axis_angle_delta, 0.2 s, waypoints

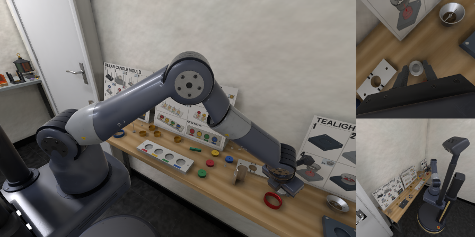R 440 -566 21, 44 -24 -86, -49 -87 0, 40. Base. Camera -91 -452 535, 73 46 -51, 54 -84 1

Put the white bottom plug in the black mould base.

position: 0.0 0.0 0.0; rotation: -0.94 -0.34 0.04 0.1; gripper: 0.0
base: 0.0 0.0 0.0
